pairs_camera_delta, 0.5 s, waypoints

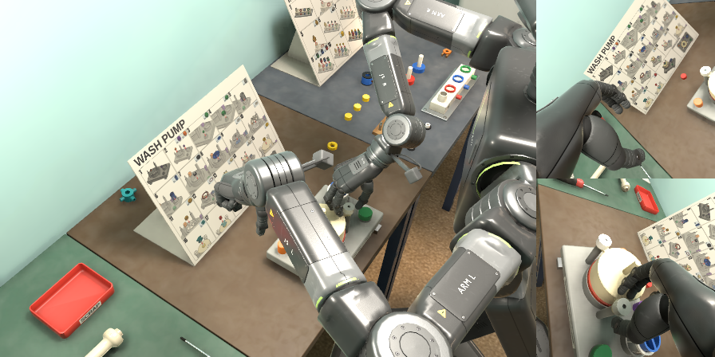R 183 65 1292, -1 69 73, -97 18 -18, 33, tips 14 23 124, 24 70 125, 6 72 125, -10 40 60, -22 41 54. L -33 64 1022, -1 69 72, 50 63 -59, 62, tips 15 -8 124, 24 -85 125, 7 -85 125, -10 -41 66, -22 -39 60. Base. Camera 1927, 1 -69 -72

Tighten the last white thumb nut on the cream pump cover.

R: position x=+0 y=+1 z=-1 rotation rx=-0.1 ry=-42.3 rz=-44.2 grip=+1 thumb thumb_x=+0 thumb_y=+0 thumb_z=+0 index index_x=+0 index_y=+0 index_z=+0 middle middle_x=+1 middle_y=-1 middle_z=+1 ring ring_x=+0 ring_y=+0 ring_z=+5 little little_x=+1 little_y=-1 little_z=+4 | L: position x=+0 y=+1 z=+0 rotation rx=-0.1 ry=+0.5 rz=+0.6 grip=+1 thumb thumb_x=+0 thumb_y=+0 thumb_z=+0 index index_x=+0 index_y=+0 index_z=+0 middle middle_x=+0 middle_y=+0 middle_z=+0 ring ring_x=+0 ring_y=+0 ring_z=+0 little little_x=+0 little_y=+0 little_z=-1 | base forward=+0 left=+0 turn_left=+0.0
